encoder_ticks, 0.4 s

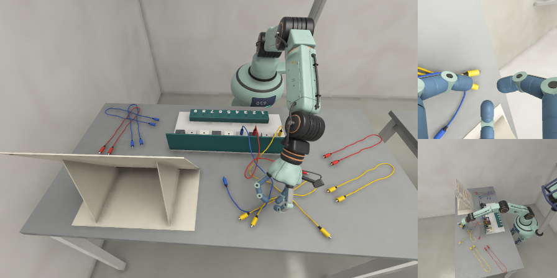R joints 12 48 59 -22 33 65, 740 -214 107, 48 -33 -81, 34 -78 53, 33, tips 0 -29 133, 19 11 133, -19 11 133. Torso joints 255. Base. Camera 968 -420 688, -67 6 -74, 11 99 -2
2180,2593,2714,1799,2428,2789,33,0,-29,133,19,11,133,-19,11,133,255,0,0,2048

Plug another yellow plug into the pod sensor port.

2181,2581,2776,1714,2395,3159,26,0,-22,133,18,11,132,-18,10,132,255,0,0,2048
